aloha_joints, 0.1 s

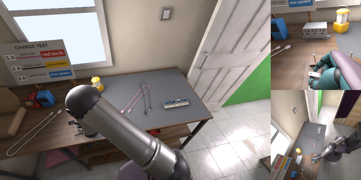R joints -47 58 -3 104 23 -36 50, 494 399 38, 16 64 -75, 97 -24 0, 11, tips 15 28 124, 15 65 125, 7 43 74, -10 41 66, -21 39 60. Torso joints 698. Base. Camera 19 135 803, 65 -18 -74, -26 -97 0
[-0.823, 1.013, -0.053, 1.824, 0.393, -0.627, 0.877, 0.11, 0.015, 0.028, 0.124, 0.015, 0.065, 0.125, 0.007, 0.043, 0.074, -0.010, 0.041, 0.066, -0.021, 0.039, 0.060, 0.698, 0.000, 0.000, 0.000]

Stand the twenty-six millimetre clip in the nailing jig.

[-0.823, 1.014, -0.054, 1.823, 0.393, -0.627, 0.877, 0.06, 0.015, 0.033, 0.124, 0.016, 0.060, 0.125, 0.006, 0.043, 0.074, -0.010, 0.041, 0.066, -0.021, 0.039, 0.060, 0.698, 0.000, 0.000, 0.000]
